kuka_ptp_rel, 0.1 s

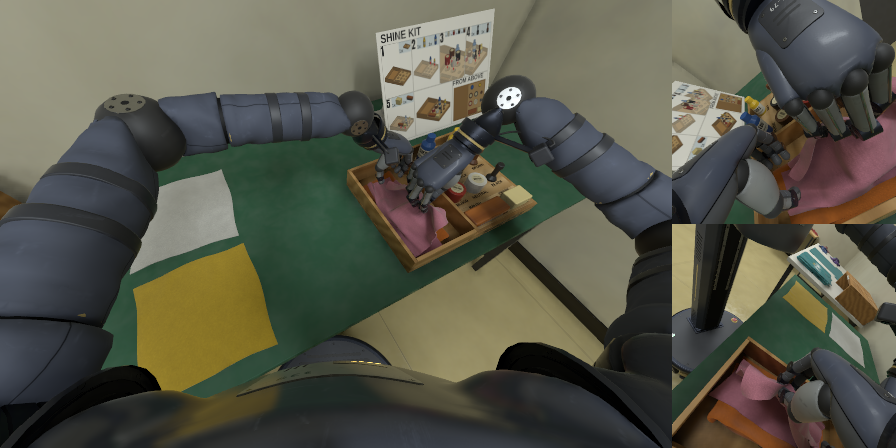R joints 60 56 -55 105 109 -91 -68, 431 -220 105, 1 -3 -100, -41 91 -4, 0, tips 15 52 119, 24 58 125, 3 58 125, -13 51 122, -27 54 109. L joints 90 5 -99 79 84 -42 12, 537 -163 85, 1 -5 -100, -41 91 -5, 38, tips 15 -20 124, 21 -73 125, 4 -74 125, -12 -73 121, -27 -76 109. Torso joints 627. Base. Head -3 57. Camera 120 -4 524, 54 -3 -84, -5 -100 0

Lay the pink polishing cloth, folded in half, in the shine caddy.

L: PTP_REL {A1 -0.30, A2 -0.74, A3 -0.12, A4 -0.59, A5 -0.38, A6 0.15, A7 0.31}
